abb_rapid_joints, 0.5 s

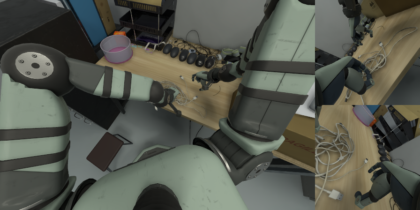R joints 149 10 -46 131 -42 8 -41, 407 -365 804, 0 1 -100, 100 8 0, 41, tips 13 3 98, 13 76 98, 6 37 62, -8 34 55. L joints 123 -13 68 108 38 18 -21, 362 -196 797, 6 -7 -100, -60 79 -10, 0, tips 15 -34 89, 16 -42 91, 6 -38 53, -8 -36 47. Torso joints 567. Camera 115 -23 1282, 45 -16 -88, -33 -94 0
T_ROB_R: MoveAbsJ [148.7,10.5,-45.8,130.6,-41.6,8.3,-40.9], vmax, fine, tool0;
T_ROB_R: g_MoveTo 41.0;
T_ROB_R: Set_thumb [12.6,2.8,97.7];
T_ROB_R: Set_index [12.7,75.9,98.2];
T_ROB_R: Set_middle [5.6,36.9,61.8];
T_ROB_R: Set_ring [-8.2,34.2,55.1];
T_ROB_L: MoveAbsJ [123.0,-12.8,67.8,107.8,37.6,18.2,-20.5], vmax, fine, tool0;
T_ROB_L: g_MoveTo 0.0;
T_ROB_L: Set_thumb [14.9,-33.6,89.3];
T_ROB_L: Set_index [16.2,-41.9,91.1];
T_ROB_L: Set_middle [5.7,-37.6,52.8];
T_ROB_L: Set_ring [-8.3,-35.8,47.1];
Set_torso [567.5];

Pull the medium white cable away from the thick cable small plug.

T_ROB_R: MoveAbsJ [148.7,10.5,-45.7,130.5,-41.6,8.3,-40.8], vmax, fine, tool0;
T_ROB_R: Set_thumb [12.7,3.0,97.3];
T_ROB_R: Set_index [12.6,76.1,98.3];
T_ROB_R: Set_middle [5.6,37.3,61.2];
T_ROB_R: Set_ring [-8.2,34.0,54.8];
T_ROB_L: MoveAbsJ [124.4,-18.1,69.9,111.3,44.9,22.5,-6.5], vmax, fine, tool0;
T_ROB_L: Set_thumb [16.9,-44.3,83.6];
T_ROB_L: Set_index [18.7,-31.8,84.1];
T_ROB_L: Set_middle [5.7,-37.7,52.7];
T_ROB_L: Set_ring [-8.2,-35.8,47.0];
